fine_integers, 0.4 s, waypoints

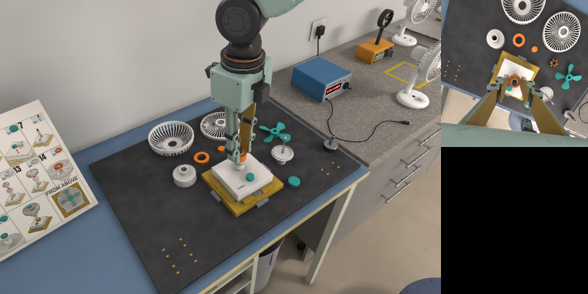R 493 -682 135, 0 0 -100, -96 -30 0, 37. Camera 850 -235 689, -40 -60 -69, -82 57 -2
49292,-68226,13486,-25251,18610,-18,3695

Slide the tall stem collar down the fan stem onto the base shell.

49295,-68230,10923,-25251,18608,-11,3360
